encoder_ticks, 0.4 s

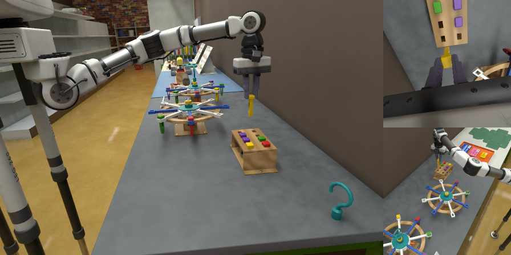R joints -31 107 89 70 74 96 54, 849 -54 199, 0 0 -100, -100 7 0, 19. Torso joints 606. Base. Camera 497 -791 402, 18 92 -36, 98 -21 -6
1692,3268,3064,2846,2892,3144,2662,19,606,0,0,2048

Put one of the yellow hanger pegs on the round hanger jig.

1498,3297,3048,3020,2851,3115,2351,0,606,0,0,2048
